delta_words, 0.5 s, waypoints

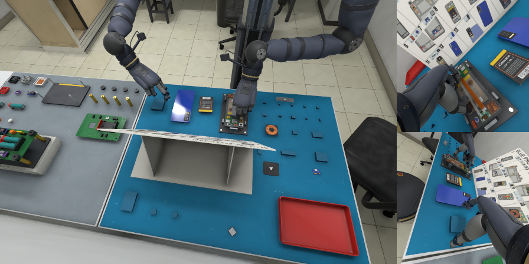R -203 587 526, 1 100 0, 84 -1 -55, 94, tips 15 -8 124, 24 101 126, 6 102 125, -10 40 66, -21 39 60. L 121 620 446, 2 100 5, 34 -5 94, 27, tips 16 -18 106, 16 -77 108, 6 -44 74, -10 -40 66, -21 -39 60. Base. Camera 649, -5 87 49, 100 5 0

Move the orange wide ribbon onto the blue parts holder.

R away 1 tipaway 0 open 1t500499500i500500500r500500500l500500500 L left 1 up 15 away 5 tipaway 1 cw 15 tipleft 1 close 12t500493499i501509498m500500500r500500499l500499499 B500500500
